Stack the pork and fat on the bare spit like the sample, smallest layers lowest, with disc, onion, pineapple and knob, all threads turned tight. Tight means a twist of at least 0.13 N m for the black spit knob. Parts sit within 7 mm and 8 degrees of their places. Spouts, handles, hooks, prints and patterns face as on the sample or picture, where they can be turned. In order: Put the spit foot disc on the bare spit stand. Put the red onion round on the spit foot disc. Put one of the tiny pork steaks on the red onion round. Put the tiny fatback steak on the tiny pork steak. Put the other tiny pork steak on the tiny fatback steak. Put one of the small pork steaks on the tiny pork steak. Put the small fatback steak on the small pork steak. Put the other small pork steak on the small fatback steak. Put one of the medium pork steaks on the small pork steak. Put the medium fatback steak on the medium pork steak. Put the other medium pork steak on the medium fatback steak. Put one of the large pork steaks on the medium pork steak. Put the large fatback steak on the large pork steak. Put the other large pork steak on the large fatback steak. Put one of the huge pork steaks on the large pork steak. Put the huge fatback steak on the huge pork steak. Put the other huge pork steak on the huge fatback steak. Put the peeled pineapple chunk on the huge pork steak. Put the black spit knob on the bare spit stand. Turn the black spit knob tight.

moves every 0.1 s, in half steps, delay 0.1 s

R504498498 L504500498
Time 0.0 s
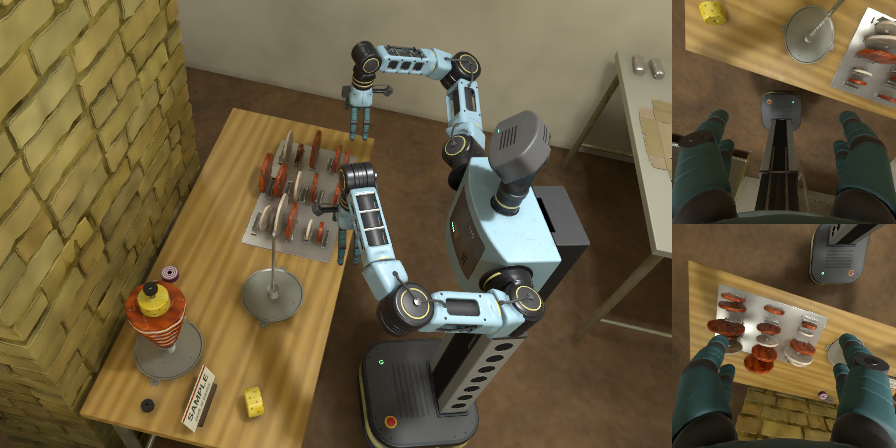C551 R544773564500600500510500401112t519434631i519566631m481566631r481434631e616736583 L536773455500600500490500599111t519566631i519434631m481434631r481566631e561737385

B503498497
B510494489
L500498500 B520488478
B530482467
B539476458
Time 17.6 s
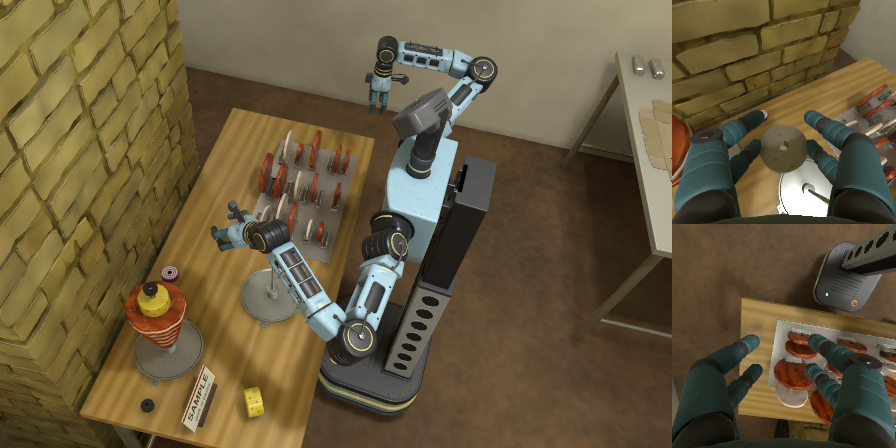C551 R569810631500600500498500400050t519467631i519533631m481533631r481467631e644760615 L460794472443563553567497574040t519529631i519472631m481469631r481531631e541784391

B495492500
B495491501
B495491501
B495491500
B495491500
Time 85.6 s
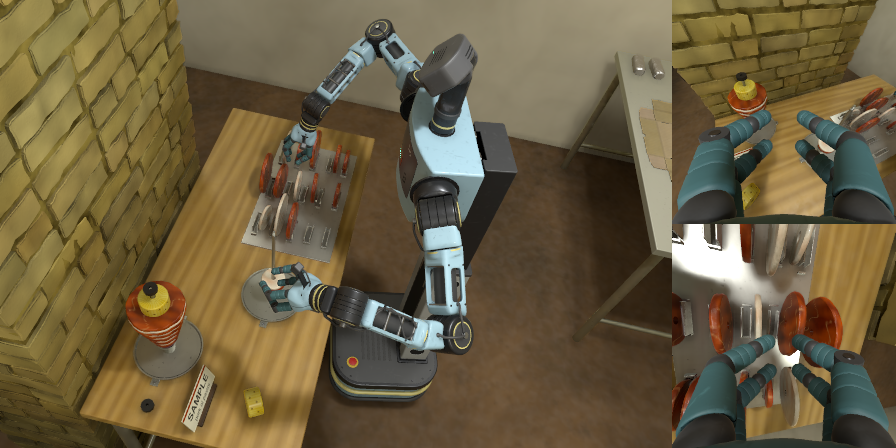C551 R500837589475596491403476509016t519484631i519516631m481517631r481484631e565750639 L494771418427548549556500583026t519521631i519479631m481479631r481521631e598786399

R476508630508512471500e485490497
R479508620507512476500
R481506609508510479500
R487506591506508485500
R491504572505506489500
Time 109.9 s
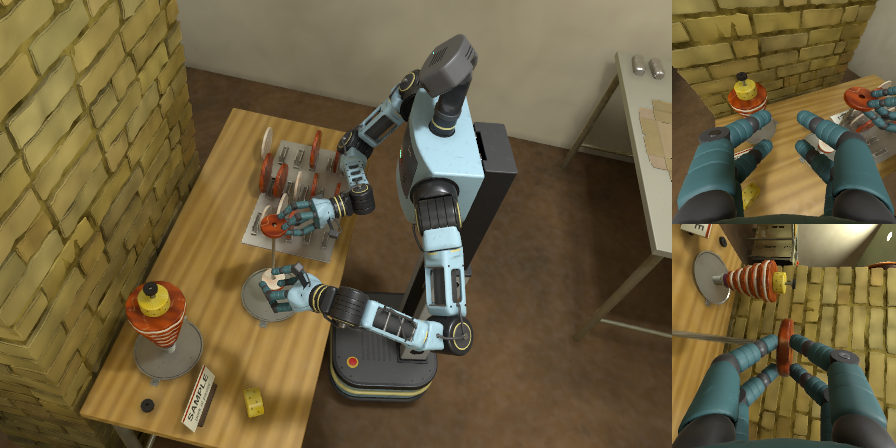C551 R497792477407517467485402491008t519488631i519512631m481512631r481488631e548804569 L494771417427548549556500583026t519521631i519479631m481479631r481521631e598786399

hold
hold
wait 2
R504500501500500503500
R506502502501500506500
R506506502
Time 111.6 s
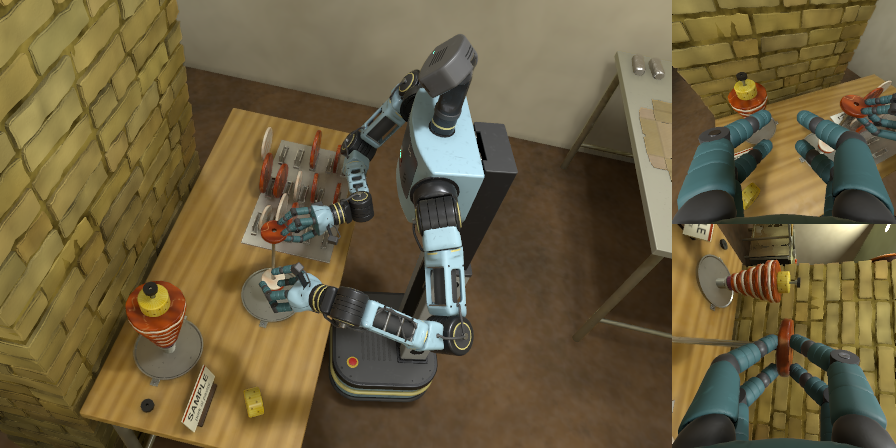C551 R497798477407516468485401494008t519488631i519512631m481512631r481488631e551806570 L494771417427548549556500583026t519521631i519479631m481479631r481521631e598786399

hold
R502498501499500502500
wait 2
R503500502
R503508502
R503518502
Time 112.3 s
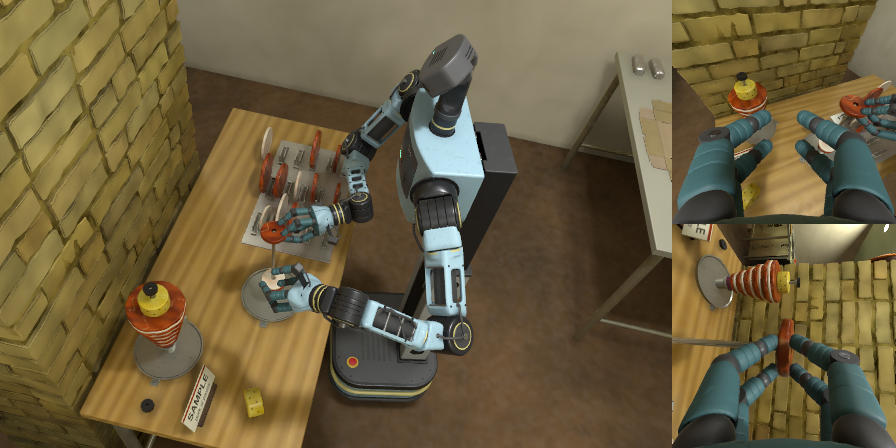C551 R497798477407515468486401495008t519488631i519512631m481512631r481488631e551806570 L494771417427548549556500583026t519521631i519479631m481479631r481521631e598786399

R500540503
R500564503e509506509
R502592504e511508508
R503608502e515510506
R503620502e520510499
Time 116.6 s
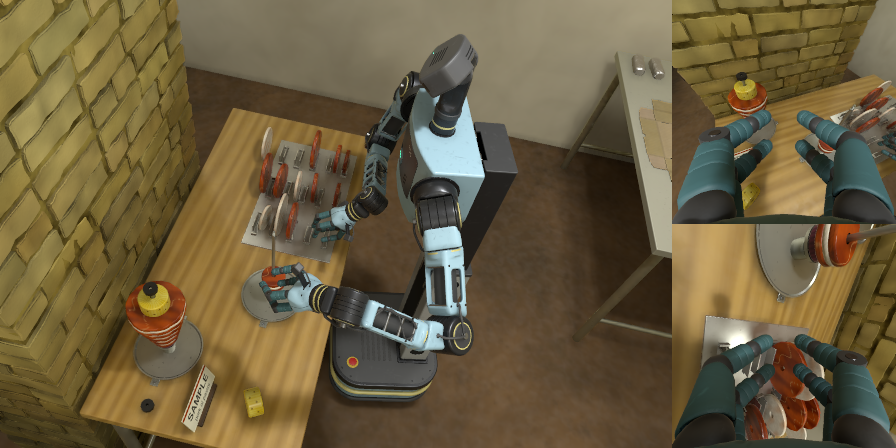C551 R526845518439579503421440489021t519481631i519519631m481518631r481482631e573813591 L494771417427548549556500583026t519521631i519479631m481479631r481521631e597786399

R533512609519526462500e521494537
R530512607519526462500e518492533
R528514603521526463500e516492529
R523512592519526467500e512494521
R518510574516522470500e537506497
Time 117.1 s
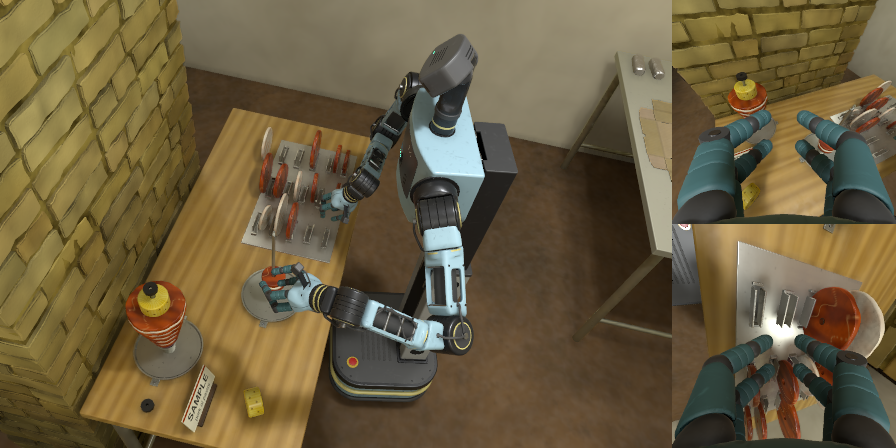C551 R532848538463590521407462497021t519481631i519519631m481518631r481482631e577811598 L494771417427548549556500583026t519521631i519479631m481479631r481521631e597786399

R513508565515522472500e615528432
R514510571519522469500e658532374
R521516581523524467500e651520349
R525516579523524467500e601502358
R519514567521522471500e554494382
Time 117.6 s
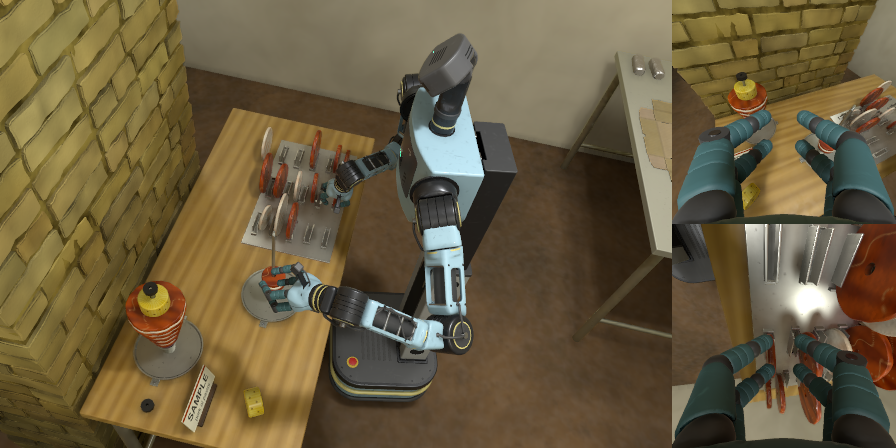C551 R536850556491592538402486511021t519481631i519519631m481518631r481482631e602815578 L494771417427548549556500583026t519521631i519479631m481479631r481521631e597786399

R512512552517518476500e524492407
R508510537514512483500e509492435
R507506522510506490500e504496463
hold
hold
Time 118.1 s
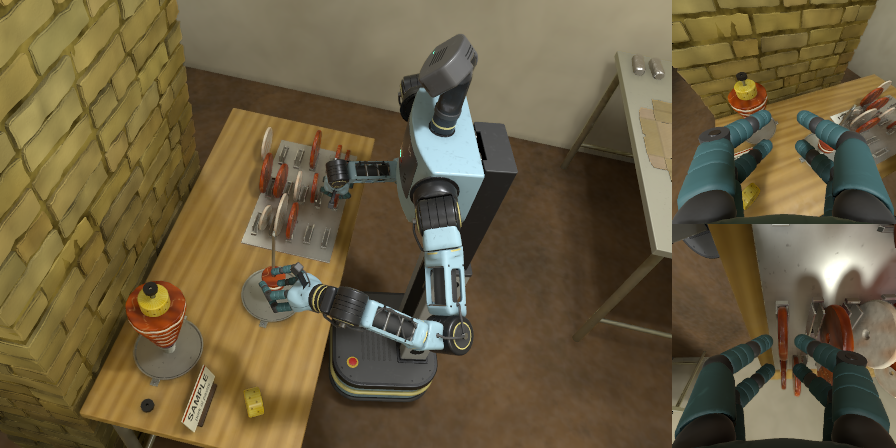C551 R538852565508588546402499520021t519481631i519519631m481518631r481482631e605814565 L493771418427548549556500583026t519521631i519479631m481479631r481521631e597786399

hold
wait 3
R502500501
R500500500
hold
hold
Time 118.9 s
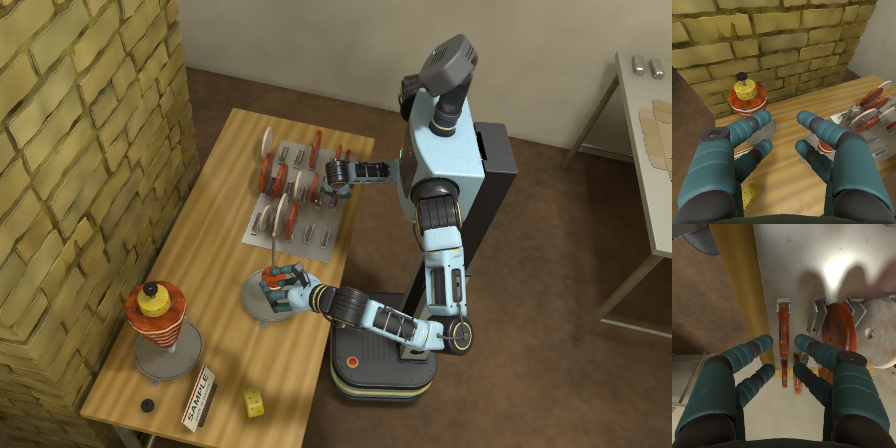C551 R538852565509588547402499520021t519481631i519519631m481518631r481482631e604814565 L494771417427548549556500583026t519521631i519479631m481479631r481521631e597786399

hold
R504506505
R504512508e511496488
R505522513e517492483
R506532519498500499500e516492487
R507538522e514496500
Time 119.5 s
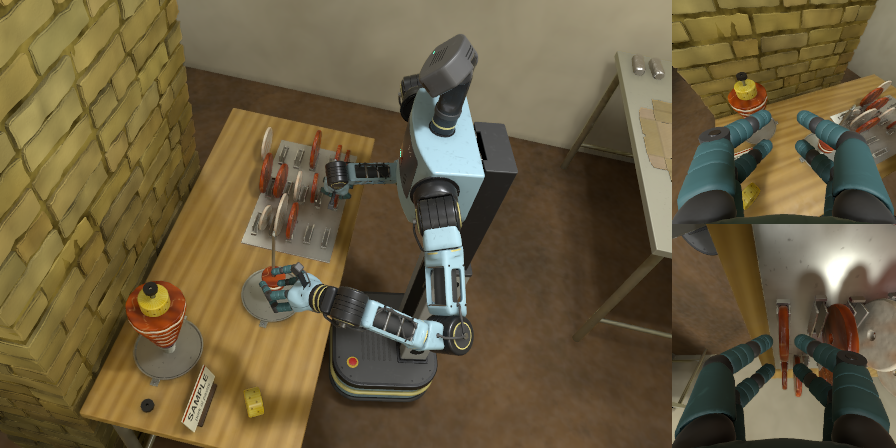C551 R538854566509588547402499520021t519481631i519519631m481518631r481482631e606813563 L494771418427548549556500583026t519521631i519479631m481479631r481521631e597786399

R505540523
R503532520499498502500
R504522515
hold
hold
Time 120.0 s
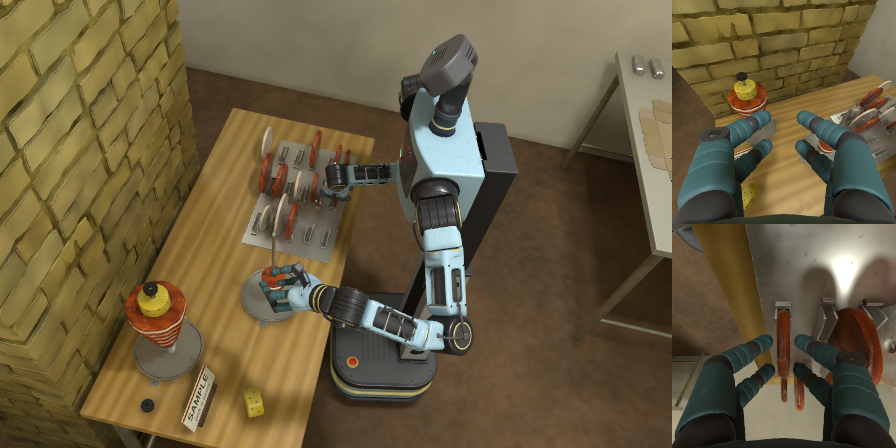C551 R539862570509588547402500520021t519481631i519519631m481518631r481482631e608813564 L494771418427548549556500583026t519521631i519479631m481479631r481521631e597786399

hold
Rt500504500i500496500m500495500r500504500
hold
Rt500504500i500496500m500495500r500504500
Rt500504500i500496500m500495500r500504500
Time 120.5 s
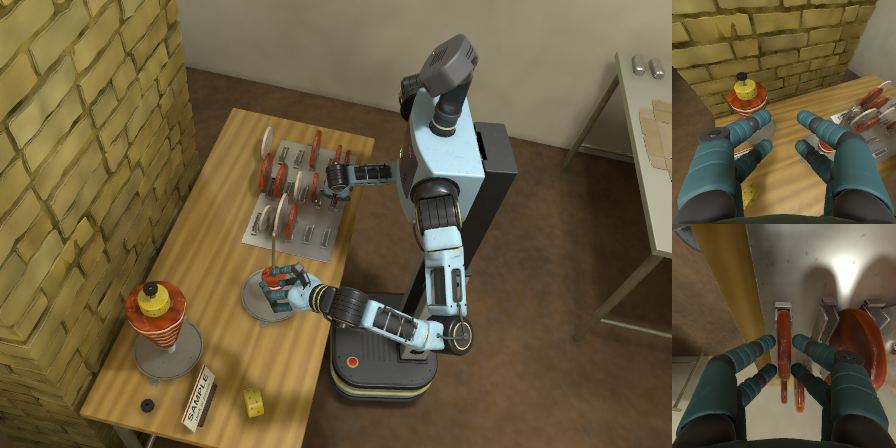C551 R539862570509588547402499519014t519485631i519515631m481514631r481485631e608813564 L494771417427548549556500583026t519521631i519479631m481479631r481521631e597786399

Rt500504500i500496500m500495500r500504500
Rt500504500i500496500m500500499r500499500
Rt500502499i500497499m500495498r500504499
Rt500505497i500491496m500489495r500510496
Rt500509496i500485493m500483493r500516493
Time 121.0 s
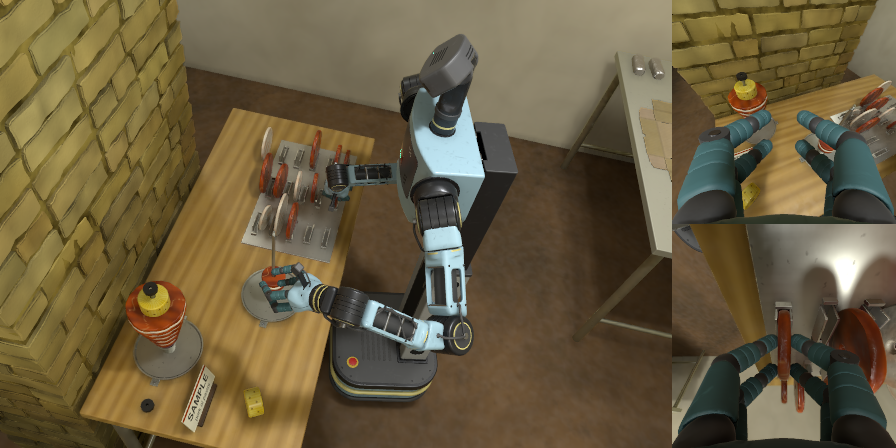C551 R539862570509588547402499519010t519487631i519513631m481512631r481486631e608813564 L494771417427548549556500583026t519521631i519479631m481479631r481521631e597786399

Rt500509496i500485493m500483493r500516493
Rm500484493
R500494503
R500486503
R500472503
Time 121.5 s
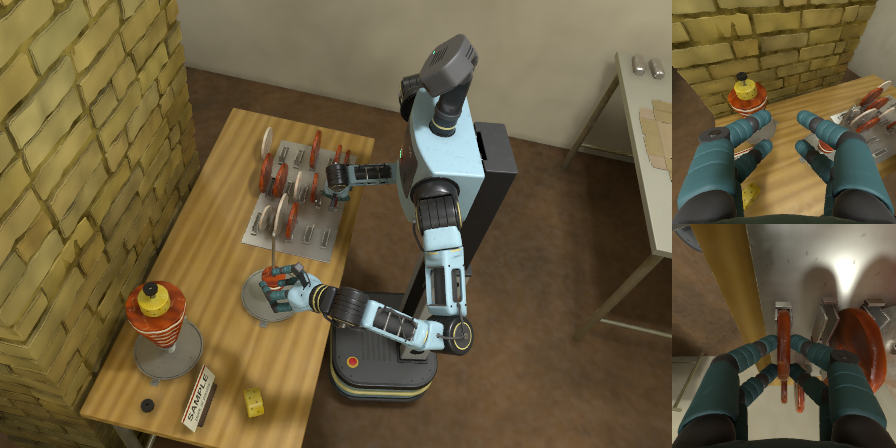C551 R539862570509588547402500519007t519488630i519512630m481511631r481487631e608813564 L494771417427548549556500583026t519521631i519479631m481479631r481521631e597786399

R502458501
R503442500e500498483
R502434501e497498480
R503438502
R503452502
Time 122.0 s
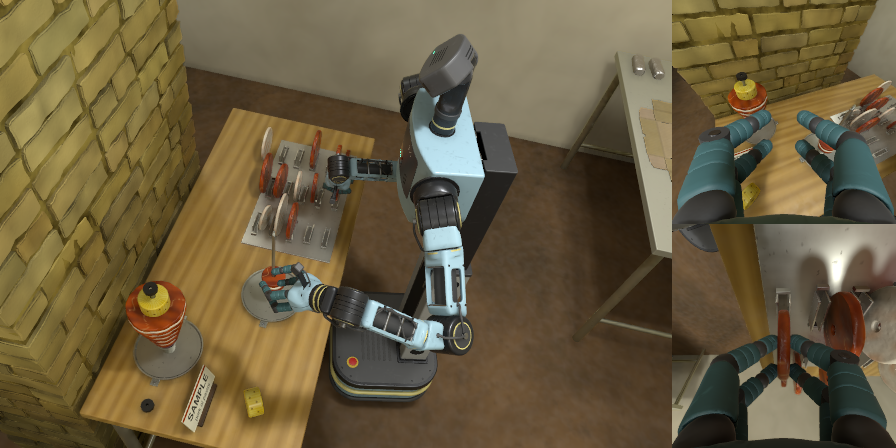C551 R539851570509588546402499519007t519488630i519512630m481511631r481487631e608813562 L494771417427548549556500583026t519521631i519479631m481479631r481521631e597786399

R503472502
hold
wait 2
Rt500506498i500490496m500488495r500512495
Rt500502500i500496499m500496499r500504499
R500500503t500499500i500501500m500501500r500499500
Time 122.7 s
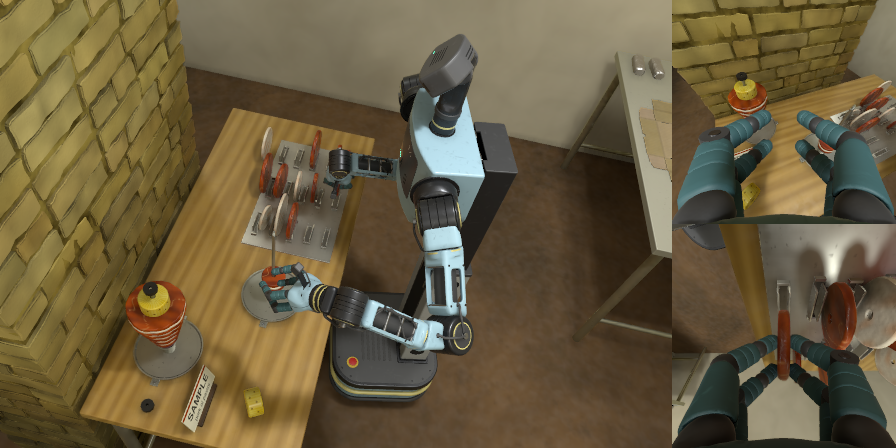C551 R539846570509588547402499519007t519488630i519512630m481511631r481487631e608813562 L494771417427548549556500583026t519521631i519479631m481479631r481521631e597786399

Rt500497500i500503500m500503500r500497500
Rt500496500i500504500m500504500r500496500
Rt500497500
Rm500504500
R502500501t500499500i500502500
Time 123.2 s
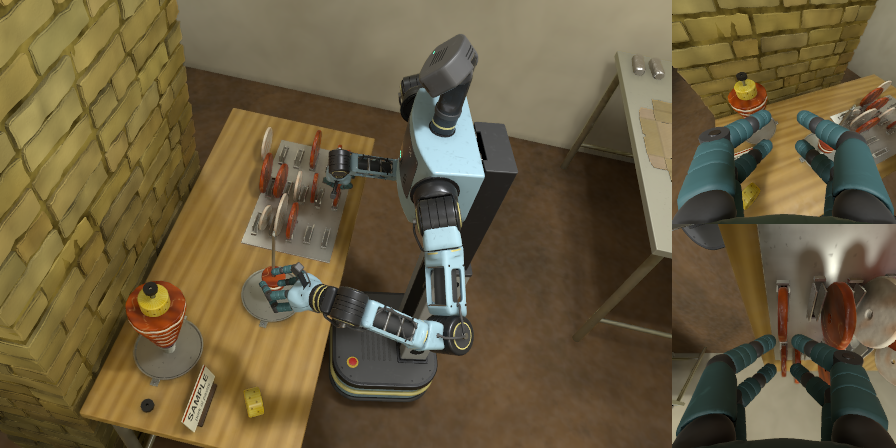C551 R539846570509588547402499519016t519484631i519516631m481515631r481483631e607813562 L494771417427548549556500583026t519521631i519479631m481479631r481521631e597786399

Rt500499500r500499500
Rt500499500
hold
hold
R503496507492500501500
R502494511483500503500
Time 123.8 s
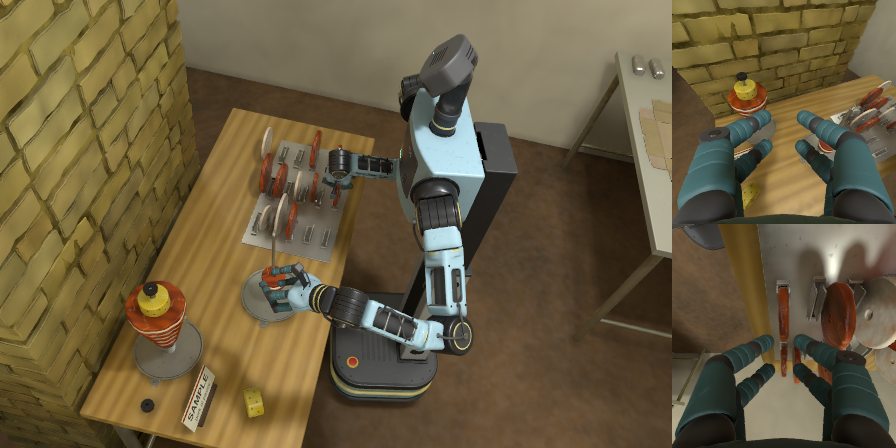C551 R539846570509588547402500519019t519482631i519518631m481518631r481482631e607813562 L494771417427548549556500583026t519521631i519479631m481479631r481521631e597786399

R504492518472500505500e512498511
R505492521464500506500e515496510
R506494526458500507500e517494507
R505496528455500508500e516494502
R505500531454500509500e514496505
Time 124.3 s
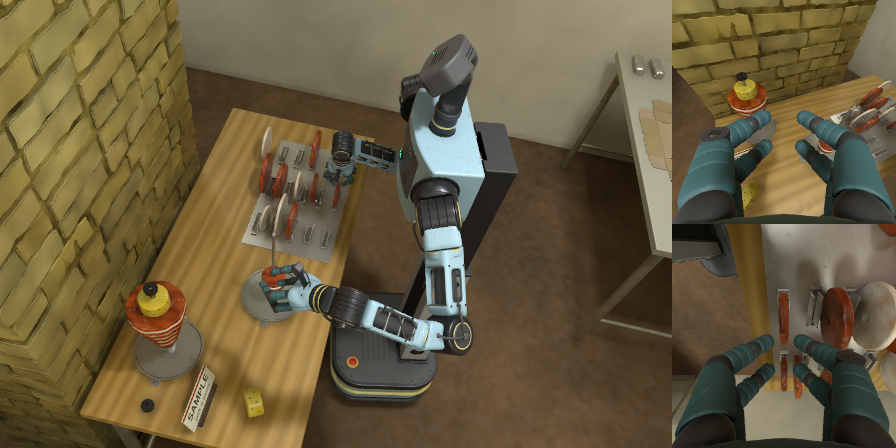C551 R540845574505598521402501520019t519482631i519518631m481518631r481482631e611812563 L494771418427548549556500583026t519521631i519479631m481479631r481521631e597786399

R507502532454500509500e508498503
R506506533454500509500e505500506
R506512533453500508500e505500523
R507518532453500508500e509500543
R507520532453500508500e512500555
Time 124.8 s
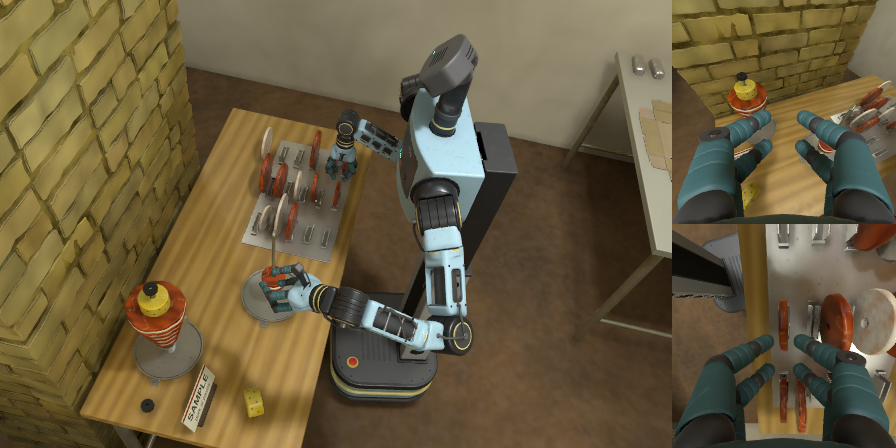C551 R541847579499599490402501519019t519482631i519518631m481518631r481482631e612812564 L494771417427548549556500583026t519521631i519479631m481479631r481521631e597786399

R506522529454500509500e511500554
R506522526457500509500e510498549
R505520521461500509500e509496546
R504516515468500507500e510494541
R503510510479500505500e506496529
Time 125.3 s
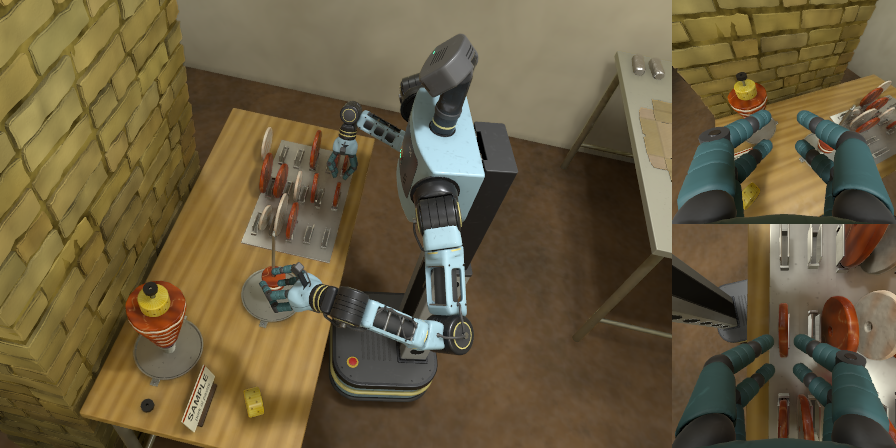C551 R541851584494591459402502519019t519482631i519518631m481518631r481482631e614811575 L494771418427548549556500583026t519521631i519479631m481479631r481521631e597786399

Re504498515
hold
hold
hold
R501506498e504496505
R501512496e506494512
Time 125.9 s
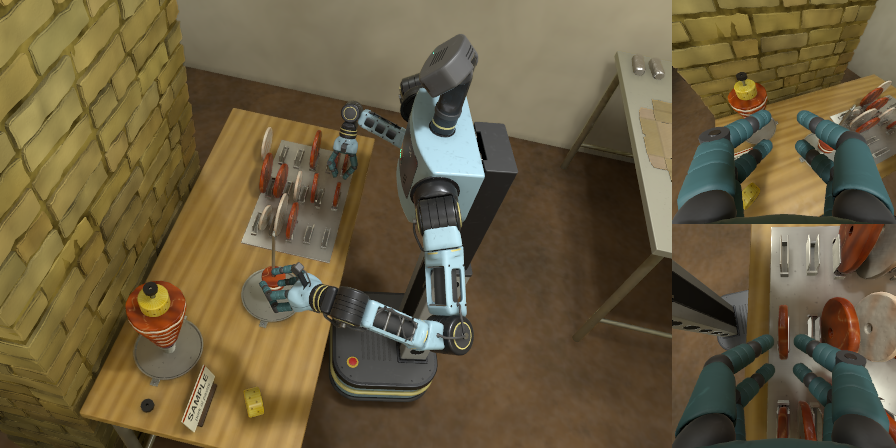C551 R542852584492588453402501519019t519482631i519518631m481518631r481482631e615811579 L494771417427548549556500583026t519521631i519479631m481479631r481521631e597786399

R500524490498500499500e510492517
R499534484e509494511
R498540482e506498502
R499540480e503500492
R500532483
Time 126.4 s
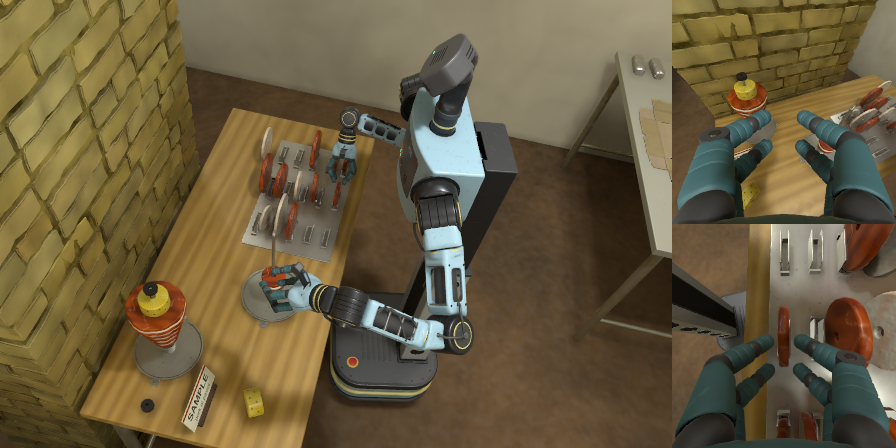C551 R541857582493588452402502518019t519482631i519518631m481518631r481482631e617810581 L494771418427548549556500583026t519521631i519479631m481479631r481521631e597786399

R501522488
R501512496
hold
hold
Rt500504501i500496501m500494500r500505500
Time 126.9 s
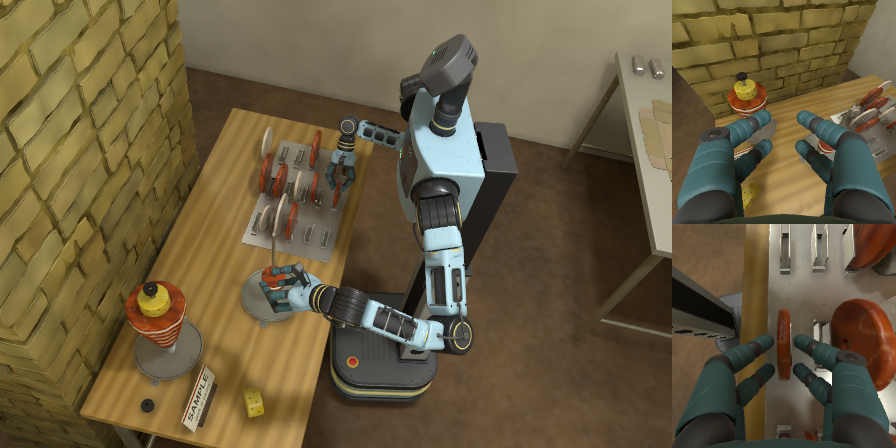C551 R541862579493588452402502519019t519482631i519518631m481518631r481482631e617810580 L494771417427548549556500583026t519521631i519479631m481479631r481521631e597786399

hold
Rt500505500i500495500m500494500r500505500
Rt500506500i500494500m500494500r500505500
Rt500506500i500494500m500499500r500501500
Rt500503499i500496498m500495498r500504498
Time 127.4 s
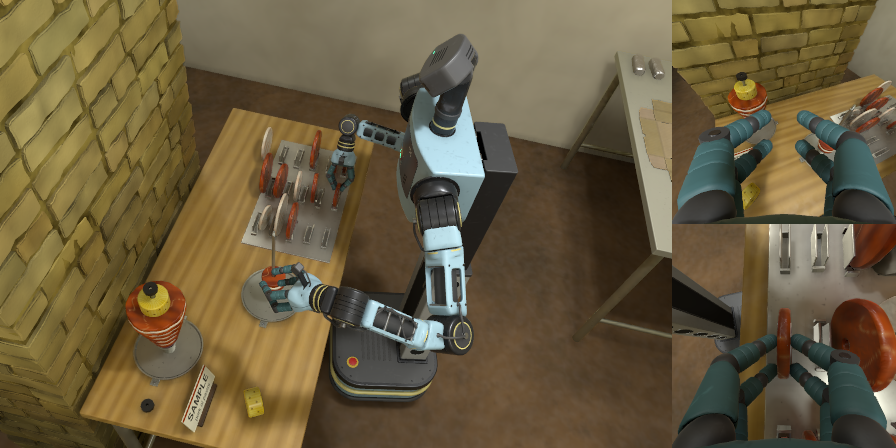C551 R541862579493588452402502518010t519487632i519514632m481513632r481486632e617810580 L494771417427548549556500583026t519521631i519479631m481479631r481521631e597786399

Rt500506497i500489495m500489495r500511496
Rt500510495i500483492m500483492r500516493
Rt500510495i500483492m500483492r500517493
R502494501
R502486501
R502470501
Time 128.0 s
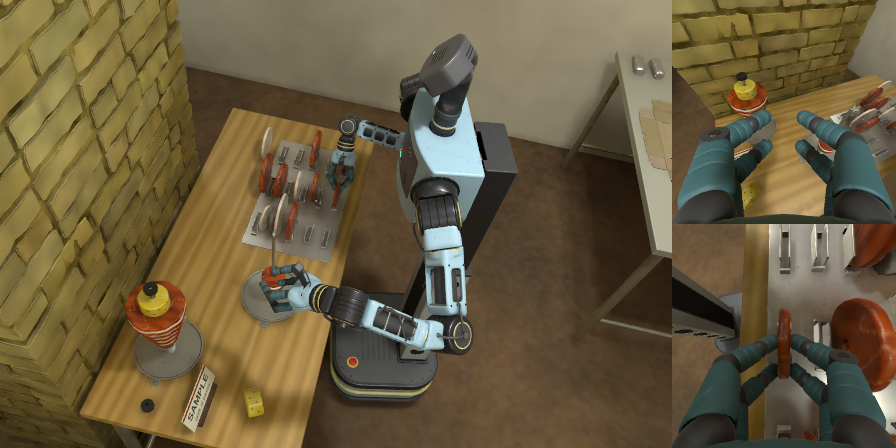C551 R541862579493588452402502518007t519489631i519512631m481511631r481488631e617810580 L494771418427548549556500583026t519521631i519479631m481479631r481521631e597786399

R502456501
R500442503
R500434503e506492533
R500436500e509488550
R500446500e511486554
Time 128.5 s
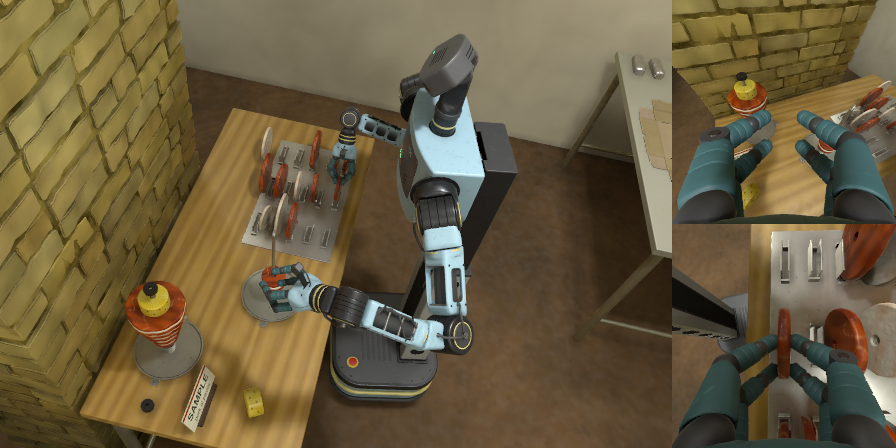C551 R541852579493588453402502519007t519489631i519512631m481511631r481488631e617809582 L494771417427548549556500583026t519521631i519479631m481479631r481521631e597786399

R503466500e505490535
hold
hold
hold
hold
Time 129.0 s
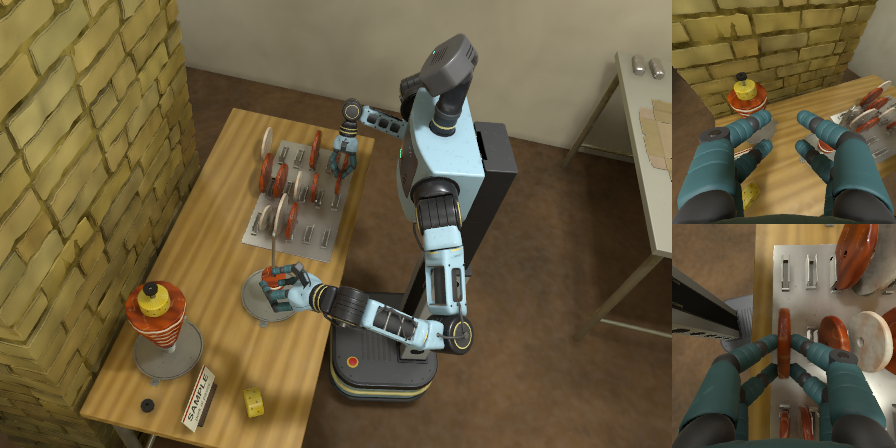C551 R541845579493588453402502519007t519489631i519512631m481511631r481488631e619807589 L494771418427548549556500583026t519521631i519479631m481479631r481521631e597786399

R500500503
Re506488529
Re512476555
Re514464576
R500498500e512460577
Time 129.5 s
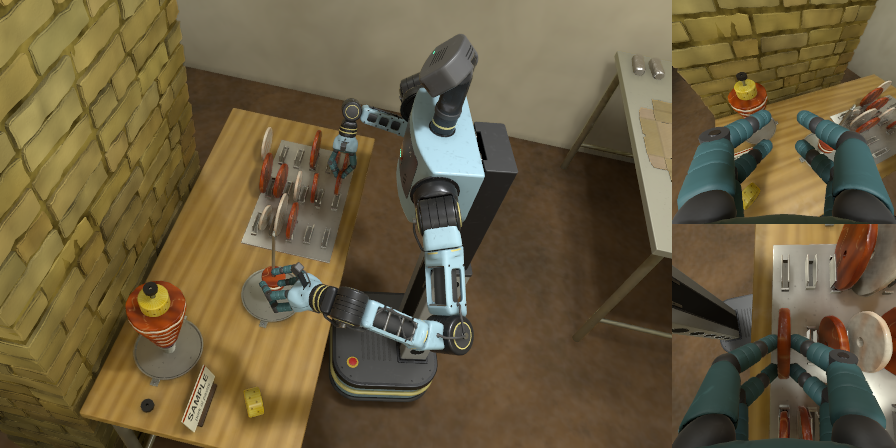C551 R541846579493588453402502518007t519489631i519512631m481511631r481488631e620804596 L494771418427548549556500583026t519521631i519479631m481479631r481521631e597786399

R491492491498500503500e501468564
R481486482497498508500e491484540
R467478467496498512500
R457470457497498515500
R445464446496498519500
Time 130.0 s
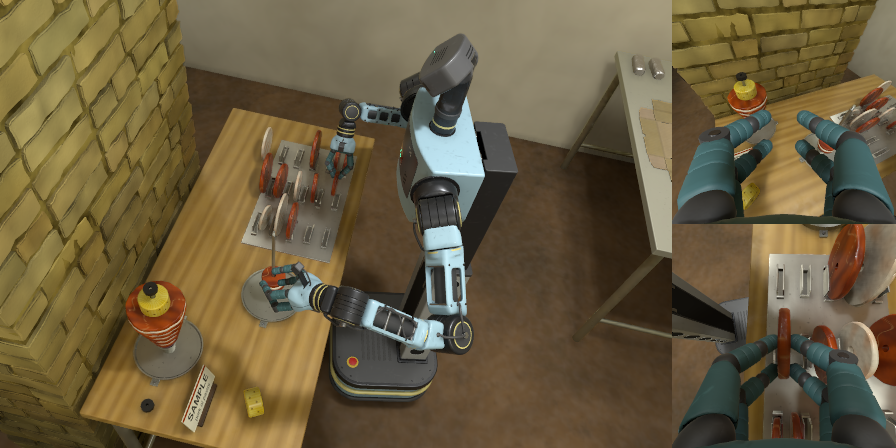C551 R536842574489587451402497517007t519489631i519512631m481511631r481488631e618802605 L494771418427548549556500583026t519521631i519479631m481479631r481521631e597786399

R439458437497498522500
R434452431496496527500
R431448424496496529500
R427442419495496531500
R426438414496498534500
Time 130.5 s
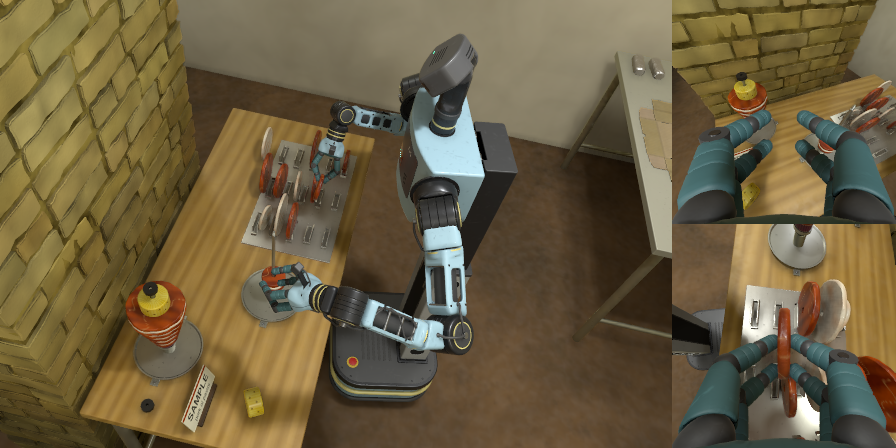C551 R523834561476583450403481515007t519489631i519512631m481511631r481488631e610806603 L494771418427548549556500583026t519521631i519479631m481479631r481521631e597786399

R427434409496498537500
R431432404497498539500e440528457
R436428403497496542500e443526452
R442426402499496543500
R449424403501498547500
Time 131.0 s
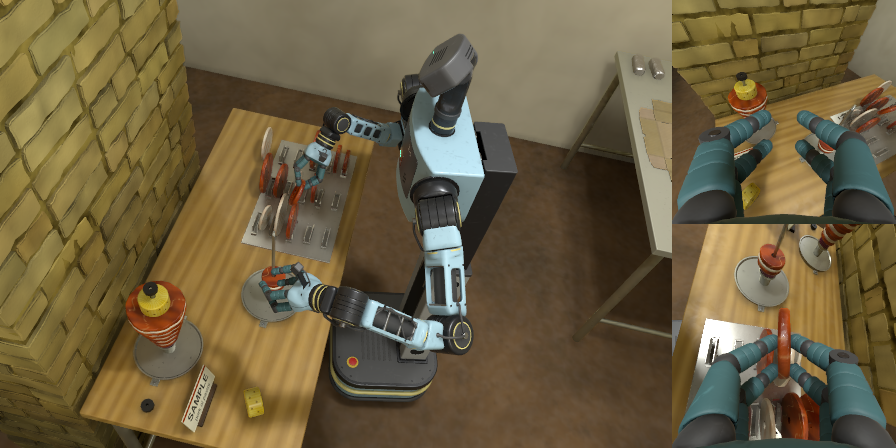C551 R507820540456573448411456513007t519489631i519512631m481511631r481488631e596812596 L494771418427548549556500583026t519521631i519479631m481479631r481521631e597786399

R455422402501500547500
R463422400503500548500
R471422403504500550500
R479426405504502550500
R485430406507502549500
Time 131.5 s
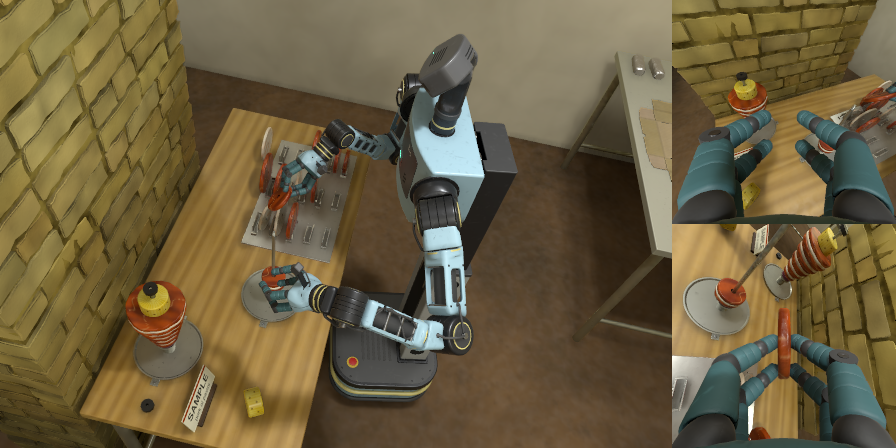C551 R497804519434556450431428511007t519489631i519512631m481511631r481488631e585816585 L494771417427548549556500583026t519521631i519479631m481479631r481521631e597786399

R493438407507504549500
R497444407510504549500
R503454409510506549500
R508462413510508549500
R513476416511510547500
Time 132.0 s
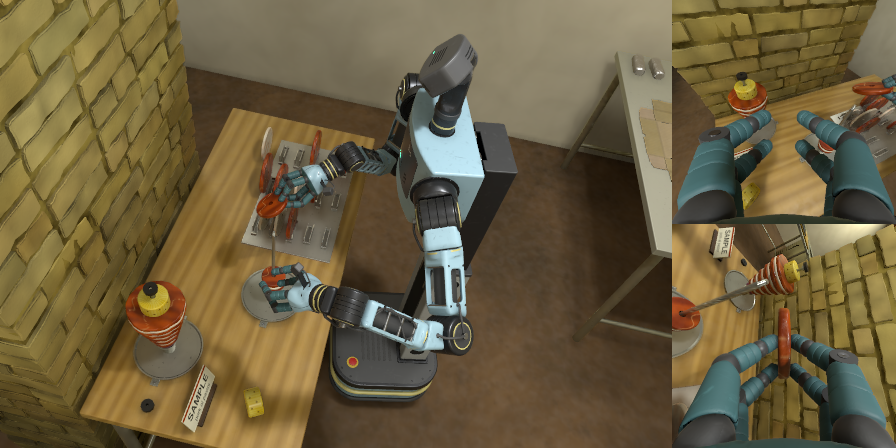C551 R494791499417533456460409507007t519489631i519512631m481511631r481488631e582816572 L494771417427548549556500583026t519521631i519479631m481479631r481521631e597786399

R517486421512510545500
R518498427512510543500
R519506435511510540500
R517514446508508533500e498496479
R516516457509506526500e477498494
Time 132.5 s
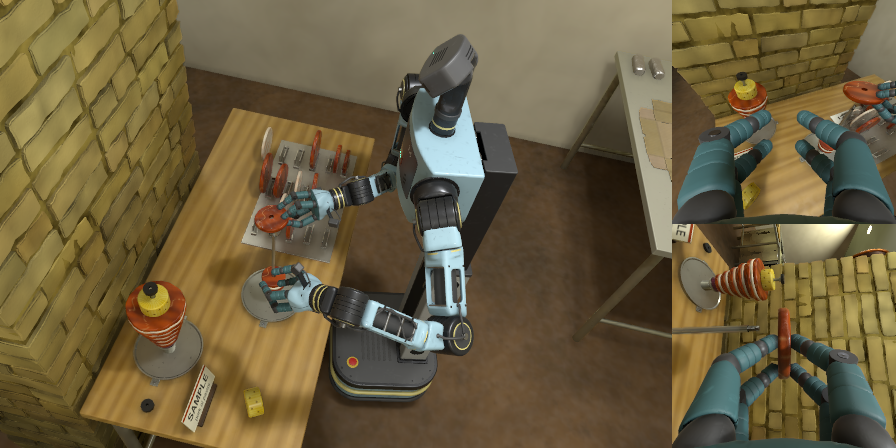C551 R497789483407508465491400501007t519489631i519512631m481511631r481488631e586815562 L494771417427548549556500583026t519521631i519479631m481479631r481521631e597786399

R510516475506504516500e473500503
R506514492
hold
R503502502
hold
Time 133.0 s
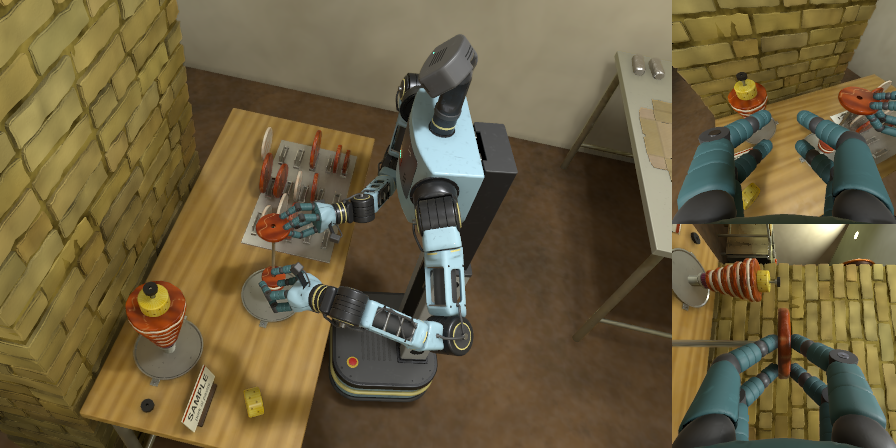C551 R498792478405501467500400498007t519489631i519512631m481511631r481488631e583815561 L494771418427548549556500583026t519521631i519479631m481479631r481521631e597786399

hold
hold
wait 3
R504496505
hold
hold
